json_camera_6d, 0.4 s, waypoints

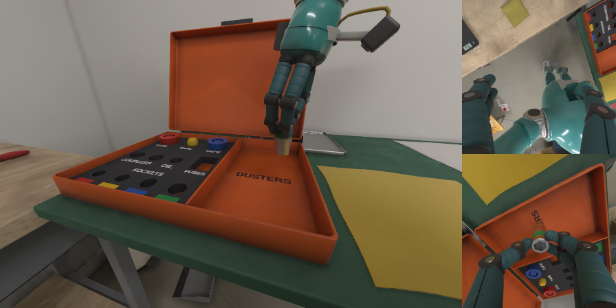R 90 -49 253, -10 88 47, -63 31 -71, 17, tips 0 -17 145, 12 17 146, -12 17 147. L -295 -215 -219, 0 92 39, 73 -26 63, 126, tips 0 75 145, 12 -74 147, -12 -74 147. Base. Head -43 23. Camera 1069, 0 -92 -39
{"right": {"position": [0.090, -0.049, 0.253], "rotation": [0.768, 0.371, -0.522, -0.632, 0.306, -0.712], "gripper": 0.017, "thumb": [0.000, -0.017, 0.145], "index": [0.012, 0.017, 0.146], "middle": [-0.012, 0.017, 0.147]}, "left": {"position": [-0.295, -0.215, -0.219], "rotation": [-0.681, -0.284, 0.675, 0.732, -0.264, 0.628], "gripper": 0.126, "thumb": [0.000, 0.075, 0.145], "index": [0.012, -0.074, 0.147], "middle": [-0.012, -0.074, 0.147]}, "base": [0.000, 0.000, 0.000], "head": [-0.750, 0.400]}

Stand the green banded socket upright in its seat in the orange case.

{"right": {"position": [-0.056, -0.024, 0.219], "rotation": [0.947, 0.242, -0.213, -0.294, 0.376, -0.879], "gripper": 0.003, "thumb": [0.000, -0.002, 0.139], "index": [0.012, 0.006, 0.142], "middle": [-0.012, 0.005, 0.142]}, "left": {"position": [-0.295, -0.215, -0.220], "rotation": [-0.682, -0.283, 0.674, 0.732, -0.265, 0.628], "gripper": 0.126, "thumb": [0.000, 0.075, 0.145], "index": [0.012, -0.074, 0.147], "middle": [-0.012, -0.074, 0.147]}, "base": [0.000, 0.000, 0.000], "head": [-0.749, 0.400]}
